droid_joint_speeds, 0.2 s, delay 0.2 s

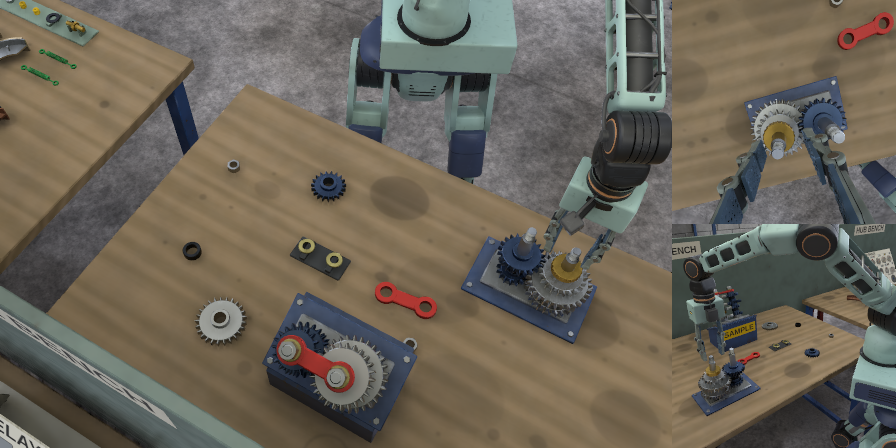R joints -50 45 -46 81 33 68 27, 557 212 191, 0 0 -100, -46 -89 -1, 51. Torso joints 380. Base. Camera 1111 -132 1131, -52 -3 -85, -6 100 0

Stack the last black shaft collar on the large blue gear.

[0.34, -0.04, -0.08, 0.09, 0.02, -0.01, -0.45, 0.63, 0.002, 0.000, 0.000, 0.00]
